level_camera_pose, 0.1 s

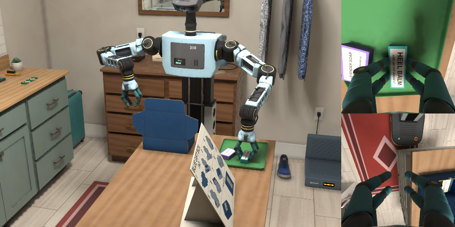R -215 823 2301, 13 99 -4, 94 -14 -32, 26, tips 18 -21 131, 19 21 131, -19 21 131, -19 -22 131. L 349 957 1919, 0 100 0, 94 0 -34, 28, tips 19 21 130, 19 -23 131, -19 -23 131, -19 21 131. Base. Camera 1842, 0 36 93, 100 1 0
R446706825513599496594486468026t500500500i500500500m500500500r500500500 L587739730500600500594500466028t500500500i500500500m500500500r500500500 B500500500

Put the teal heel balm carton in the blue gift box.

R446706825513599496594486468027 L587733730500600500594500466013t500485495i500524490m500525490r500478491
